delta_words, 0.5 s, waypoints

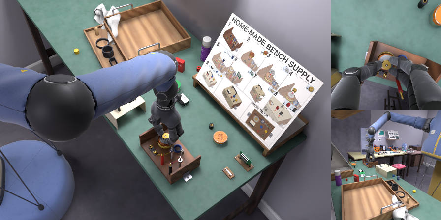R -2 1088 692, -1 100 0, 78 1 -62, 16, tips 0 -21 177, 15 18 179, -15 18 178. Base. Camera 1159, 0 80 59, 100 0 0

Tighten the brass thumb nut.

R right 1 cw 24 close 16t500510497i500494497m500495498 B500500500
